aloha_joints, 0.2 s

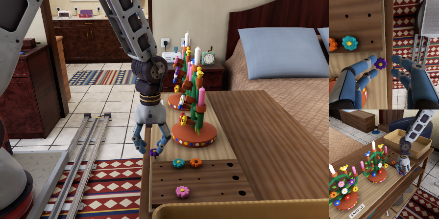R joints -37 28 127 0 25 -142, 632 255 64, -1 -1 -100, -100 2 1, 31, tips 19 -24 146, 18 24 147, -18 23 147, -18 -23 146. Torso joints 386. Base. Camera 652 -433 512, 3 90 -42, 100 -4 -1
[-0.643, 0.493, 2.220, -0.002, 0.439, -2.480, 0.25, 0.019, -0.024, 0.146, 0.018, 0.024, 0.147, -0.018, 0.023, 0.147, -0.018, -0.023, 0.146, 0.386, 0.000, 0.000, 0.000]

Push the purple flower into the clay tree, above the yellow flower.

[-0.641, 0.513, 2.208, -0.001, 0.431, -2.482, 0.25, 0.019, -0.024, 0.146, 0.018, 0.024, 0.147, -0.018, 0.023, 0.147, -0.018, -0.023, 0.147, 0.386, 0.000, 0.000, 0.000]
